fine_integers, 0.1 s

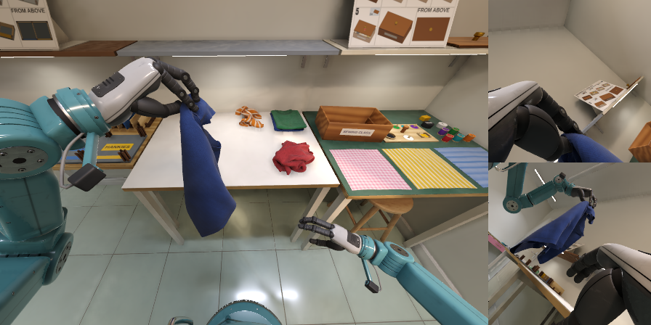R 356 -212 803, 36 74 -57, 25 51 82, 78, tips 15 0 124, 21 93 126, 4 93 125. L 447 88 1200, 56 -59 -58, -40 42 -82, 0, tips 2 -41 122, 20 -40 122, 7 -56 127. Base. Head -1 46. Camera 158 -1 1340, 70 -1 -72, -2 -100 0
35619,-21222,80260,5954,25461,13299,7826,1489,-14,12434,2116,9292,12564,420,9331,12495,44695,8815,120045,-9364,23459,-12140,0,190,-4068,12195,2017,-3973,12152,723,-5580,12704,0,0,0,-172,8005

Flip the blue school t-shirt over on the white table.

35614,-21095,80064,6001,25486,13253,7837,1495,-12,12438,2121,9289,12566,419,9349,12496,44695,8814,120147,-9337,23446,-12157,0,1831,-6926,10943,1879,-2761,11402,529,-4070,11936,1,1,1,-172,8005
